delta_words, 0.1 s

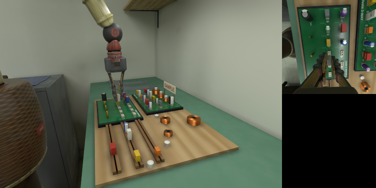R -117 231 685, 0 100 -1, 96 0 29, 12. Camera 325, -1 31 95, 100 4 0

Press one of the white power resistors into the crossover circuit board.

R down 6 away 4 tipaway 0 close 11
